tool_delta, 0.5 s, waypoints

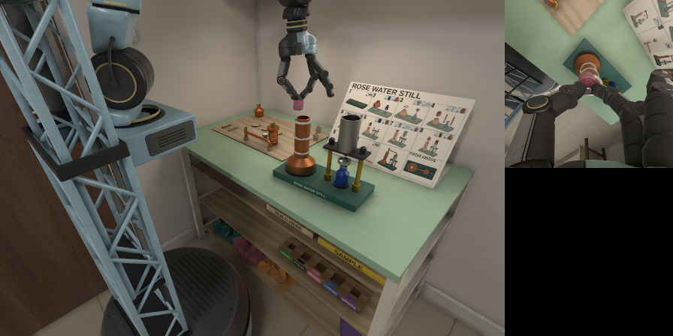R 139 232 849, 7 100 0, 100 -7 -6, 7, tips 0 -17 176, 30 102 174, 0 13 178, -30 94 176. Base. Camera 1285, -3 52 86, 100 5 0

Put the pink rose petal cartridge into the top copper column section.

R467514504500499500493t500507497i500505496m500489496r500500500 B500500500
